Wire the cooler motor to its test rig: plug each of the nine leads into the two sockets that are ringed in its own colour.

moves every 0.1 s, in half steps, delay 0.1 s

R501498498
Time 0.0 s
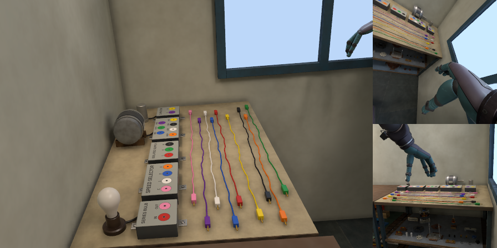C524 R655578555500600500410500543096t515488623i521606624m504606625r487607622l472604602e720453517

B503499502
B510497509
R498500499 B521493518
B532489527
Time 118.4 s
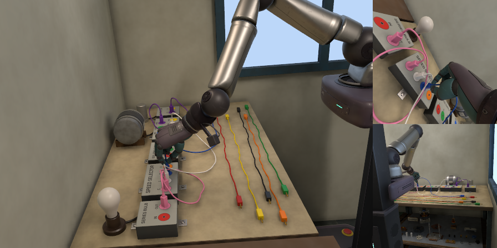C524 R474625463478592533405488472000t514541623i516555624m506544569r490541561l479539555e548517506

Rt505522490i505476488m500500497l500501498
R507518504
R507516504t505520491i505476489m500500497r500501498l500501498
R503510503
R497504503t505519492i504477490m500501498
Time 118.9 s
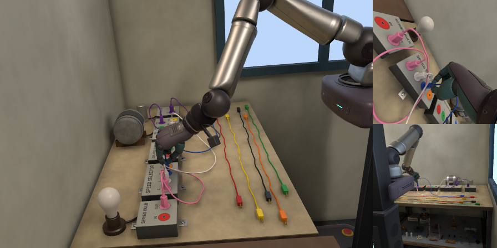C524 R475626463478592533405487472000t513541622i516556625m506544565r490541558l479541553e548517506

R497502503r499501499
hold
Rt505518493i503480491r499501499
Rt504516494i502482492r500501499
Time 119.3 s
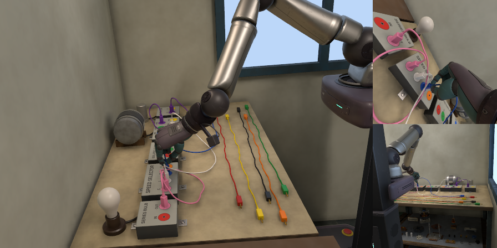C524 R474625463478592533405488472000t513541623i518555625m506545563r490542556l479541551e548517506

Rt504515495i502483493
Rt504514495i502485494
Rt504513495i501486494
Rt504507497i502491496m500500502r500499502l500500501
Rt503497500i500501499m500497504r500499503l500499503
Rt503490501i499508500m500499509r500498508l500499505
Rt503489502i499510501m500499508r500499505l500499504
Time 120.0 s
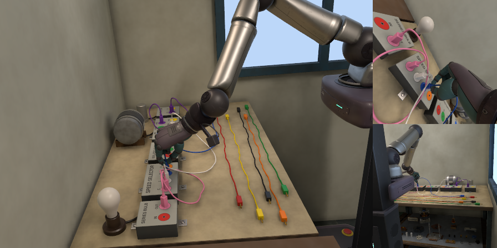C524 R474626463479592533405488472000t513539623i516556625m506544565r490542558l478541552e548517506

Rt502489501i499509501
Rt500495501i499504501r500500502l500500502
Rt500499500m500500502r500500502
R502496501i500499500r500500502
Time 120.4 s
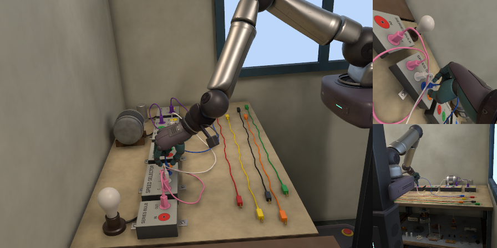C524 R474626463479592533405488472011t516528624i515566625m507543573r490541563l478540556e548517506

R504488498r500500502l501500501
R508474491
R517448483
R526424483l500499501e531448501
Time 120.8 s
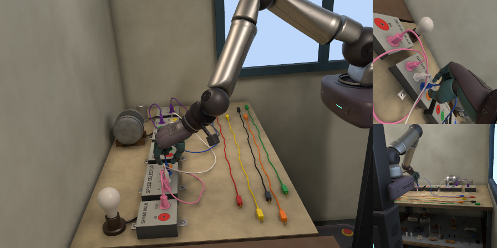C524 R475624463479592533405488472011t516528624i515565626m507543574r490541566l479540558e549516506

R537406506e551430515
R547402541501504498500e564420529
R551420581503506497500
R552444611503508497500l501500501
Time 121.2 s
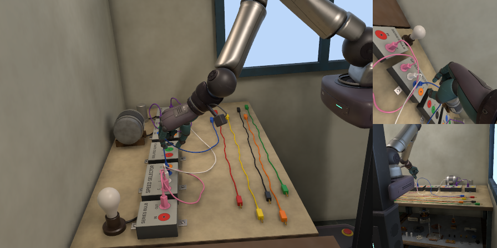C524 R480610464479592533405488473011t516528624i515565625m507543574r490541566l478539559e556506508

R549470630503508497500
R545486637503508497500
R544496642504508495500e556468554
R544504642504508495500e552476556
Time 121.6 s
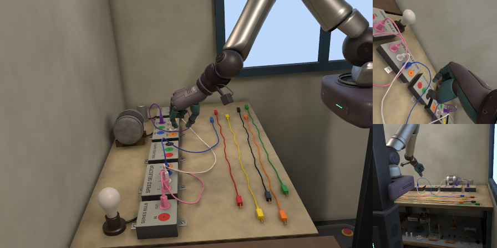C524 R487605482482592535403490476011t516528624i515565625m507543574r490541566l479539560e567495516

R542510640504508495500e548484555
R542514640504510495500e543488554
R541518642503510497500
R540520640503510497500
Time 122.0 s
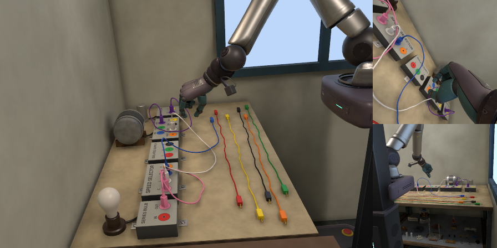C524 R494606508486591538402493481011t516528624i515565625m507543574r490541566l479539560e575492525

R540524640503508497500
R539528638504508495500e531512562
R541532639504508495500
R539536638504508495500
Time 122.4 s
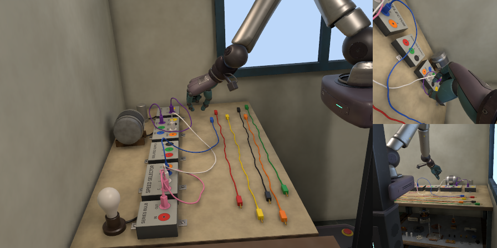C524 R500610531490591541401495486011t516528624i515565625m507543574r490541566l479539560e581492534

R539540635503508497500
R539544635503510497500e528538575
R539550632503510497500e528546577
R537556628504510498500e525554578
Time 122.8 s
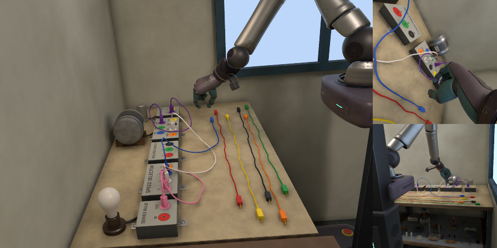C524 R506617553494590542400497491011t516528624i515565625m507543574r490541566l479539560e586496545

R535562615504508498500e521558571
R531564598504508498500e515562566
R524558573503506497500e508554552
R518548550503506497500
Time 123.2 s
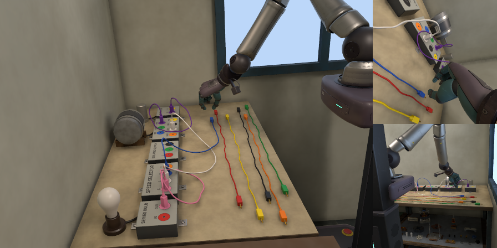C524 R511627572497590544400499495011t516528624i515565625m507543574r490541566l479539560e589505557

R512532529
R507518514
hold
hold
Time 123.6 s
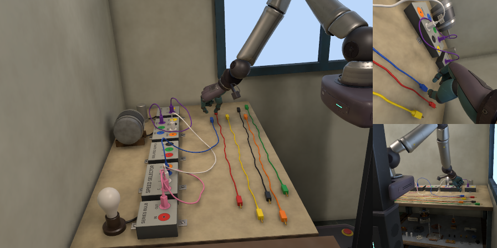C524 R513633577499589545400500497011t516528624i515565625m507543574r490541566l479539560e589511562

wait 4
R501498496
hold
hold
R503498497
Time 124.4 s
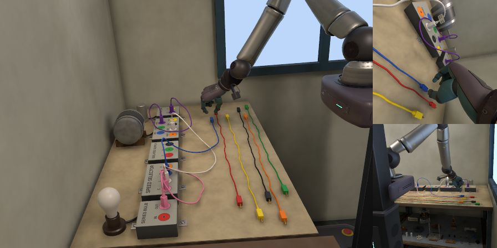C524 R512633577499589545400500497011t516528624i515565625m507543574r490541566l479539560e589511562

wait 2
R503502503506500500500
R502508507510500501500
R502522510520500501500
R501532511528500501500
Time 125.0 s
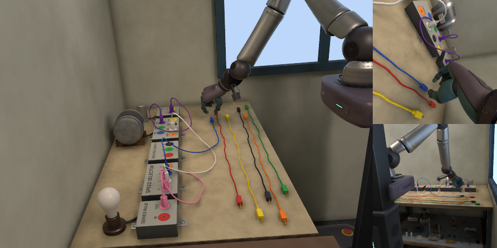C524 R513633577499588547400500498011t516528624i515565625m507543574r490541566l479539560e588512562

R501540508537500500500
R502542504540500500500e449556504
R501540498537498500500e451558502
R503534497531498501500e457554500
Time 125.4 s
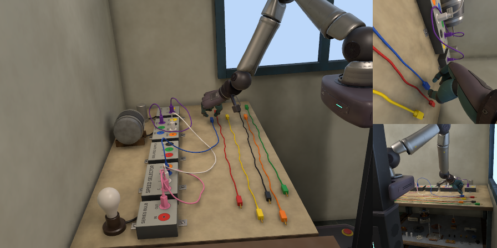C524 R512639580499579562400500498011t516528624i515565625m507543574r490541566l479539560e582519563

R503522497523500501500e469538499
R503512497514500502500
R501504498507500501500
hold
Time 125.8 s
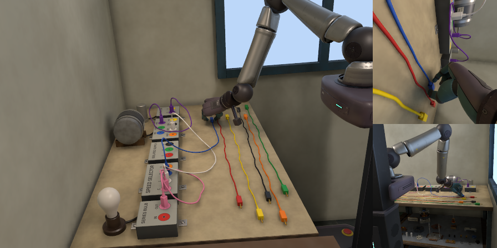C524 R512643580498569572400500497011t516528624i515565625m507543574r490541566l479539560e577526563

hold
hold
Rt499505500i500495500
hold
Ri500495500
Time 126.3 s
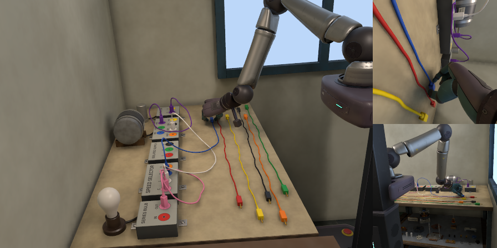C524 R512643580498568573400500497010t515529624i515565626m507543574r490541566l479539560e576527563

Rt500505500i500494500
Ri501494500
Rt500501499i500498499
Rt501511496i502488495m500500498r500500499l500500499
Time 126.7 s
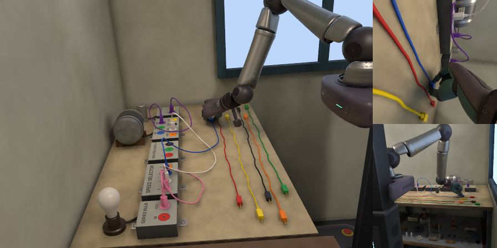C524 R512643580498568573400500497003t515533625i515560626m507543574r490541566l479539560e576526563

Rt503523491i504479490m500500497r500500497l500500497
R503498500t504529487i506473486
R503492500i505474487m500500497r500500497
R501484498497500500500i505474487m500500497r500500497l501501498
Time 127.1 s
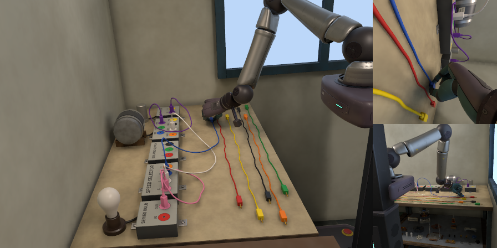C524 R512643580498568573400500497001t515534624i516557625m507543572r490541564l479539557e576526563

R498468496492504503500m500500497l501501498
R492452491482506506500m500500497r500500497l501501498
R485438484472510508500m500500497r500500497l500500498
R477430478464512511500
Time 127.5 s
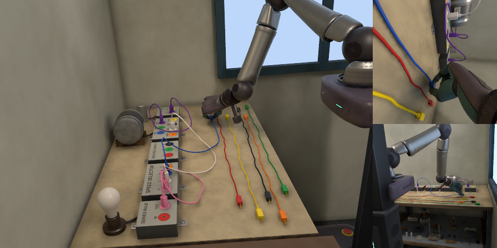C524 R512639579498571571400499498000t515535624i517557625m507543568r490541561l479540555e578522562

R468430472460514513500m500500497r500501497l500500498e542442489
R462434467456514514500e539450489
R458440466454514513500e530460489
R453446462453514515500t504527488m500501498r499501499l500501499e520464486
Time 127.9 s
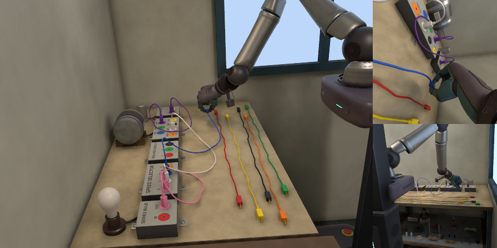C524 R507629575498584554400493507001t515535624i517557625m507544565r490541558l479540553e584513560

R450452460456514514500e510472485
R449456458456514514500
R447460457456514514500m500501499r500501499l500501499
R446464458456514514500
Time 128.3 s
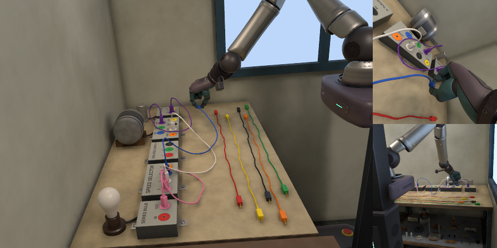C524 R499622568495595531402489517001t515535624i517557625m507545563r490542557l478541552e587508558

R443468459454514516500
R440474459453514515500
R439478460454514513500
R439482460454514513500
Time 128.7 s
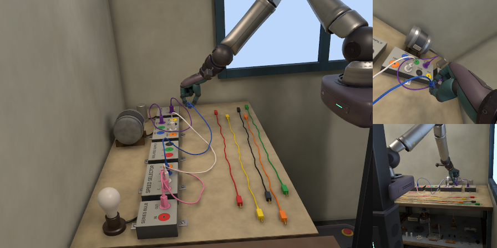C524 R490617560489599507405487528001t515535624i517557625m507545563r490543556l478542551e585506556

R436486461456514514500
R435492462456514514500
R435500465456514514500
R435506465456514514500
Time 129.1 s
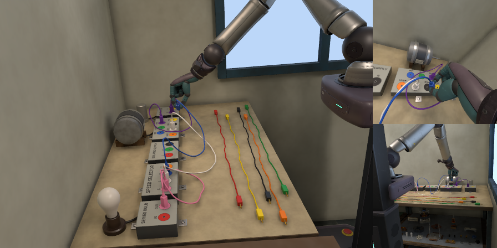C524 R479615553481597483408489538001t515535624i517557625m507545563r490543556l478542551e580508553

R437514469456514514500
R439522473456514514500e472568526
R449530479456514514500e482580540
R461536487458514514500e495588549
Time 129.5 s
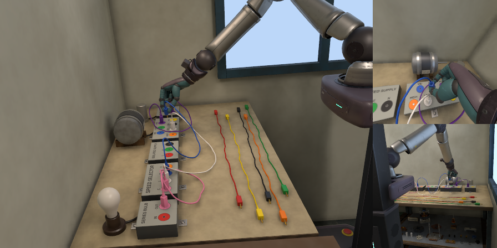C524 R468617546472588461412493548001t515535624i517557625m507545563r490543556l478542551e574516555

R478534494465512512500e507584553
R489526501474508509500e513570546
R496516502485506505500e512548532
R500508500492502503500e508528518
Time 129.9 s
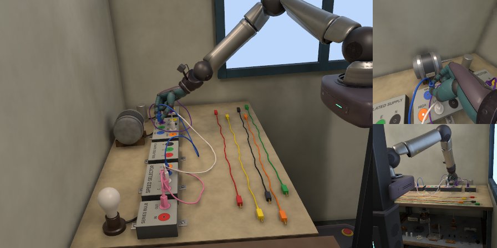C524 R463622544464576446416499554001t515535624i517557625m507545563r490543556l478542551e574529563

R501502498496502502500e503514508
Re500506503
hold
hold
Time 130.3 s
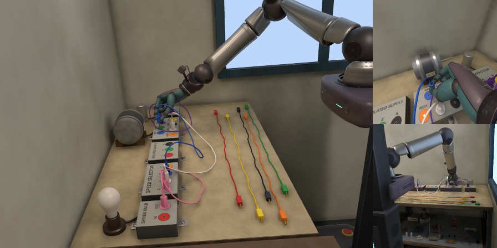C524 R462623544462573443417500555001t515535624i517557625m507545563r490543556l478542551e575532565

hold
R503502487500500497500
R504504477498500493500
R505508470498500493500
R504508471498500493500
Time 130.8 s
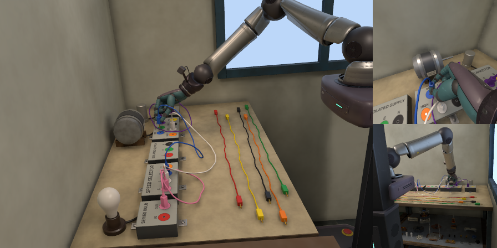C524 R462624542464573443417502555001t515535624i517557625m507545563r490543556l478542551e574532564

R504510480
R503510487498500496500
R504512493
R503510497t504528488i505472486
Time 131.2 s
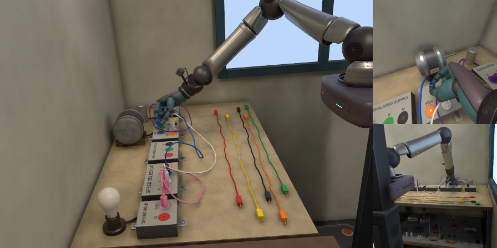C524 R463625539466574442417505555001t515535624i517557625m507545563r490543556l478542551e572531562

R503510497
R501510498
hold
hold
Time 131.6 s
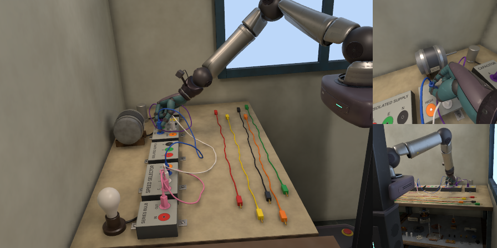C524 R463627539466574442417505555001t515535624i516557625m507545563r490543556l478542551e571532562

hold
R503500500
hold
hold
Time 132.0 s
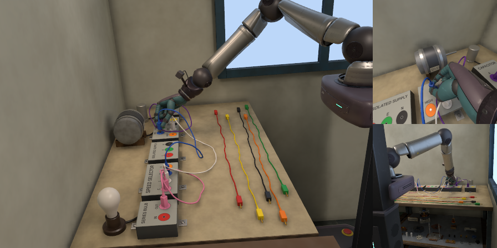C524 R463628539466574442417505556001t515535624i516557625m507545563r490543556l478542551e571533562

R503506497511498494500t504532485i506469483
R501512496520498486500t504533485i506468483
R501514493532496478500
R501514490539496473500
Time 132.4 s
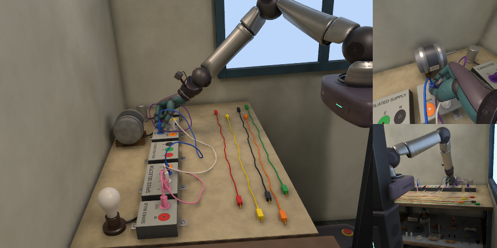C524 R463629539470579447417506555001t515535624i517557625m507545563r490543556l478542551e569530559

R502508491543496471500
R504508493541498472500t505533484i506467482
R507512495527500481500
R510510498512500492500
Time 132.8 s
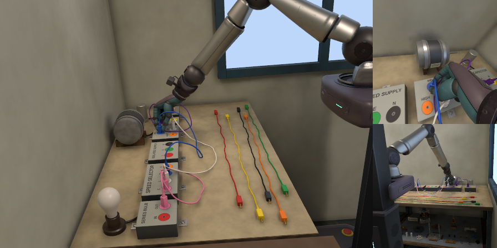C524 R463631538482591463417506555000t515537623i517559626m507545563r490543556l478542551e554518530

R510514498501500498500
R510518498
R510522495
R511524494
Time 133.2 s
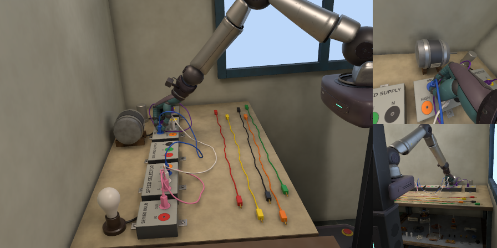C524 R463631538483593467417505555000t515536623i516558625m507545563r490543556l478542551e552517525

R512524495
R513524498500500497500
R507512498
R503502500
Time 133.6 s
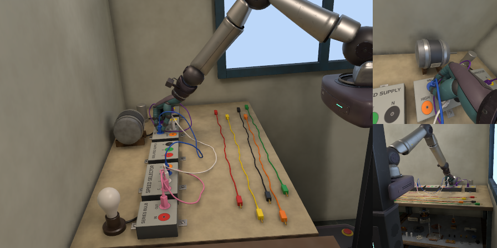C524 R463631538483593467417504555000t515537623i516559625m507545563r490543556l478542551e553517526

R501498498
hold
hold
hold
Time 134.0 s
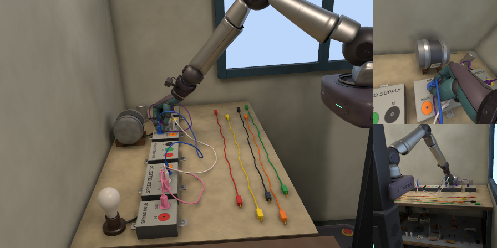C524 R463631538484593467417505555001t515536624i516558625m507545563r490543556l478542551e552517523

hold
Rt502517494i503482493
Rt500499500i500499500
Rt500498500i500502500
Rt500496500i499504500
Rt500494500i499505499m500500502r500499502l500499501
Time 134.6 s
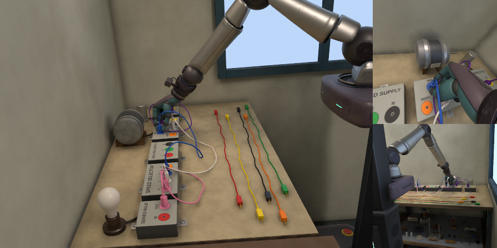C524 R463631538484593467417505555004t514534624i516561626m507545563r490543556l478542551e552517523

Ri499505499m500498506r500497503l501498505
Ri499503500m500499505r500498506l500499503
Ri500501500m499499507r500499504l501498505
R502494501i500499500m499501504l500499504
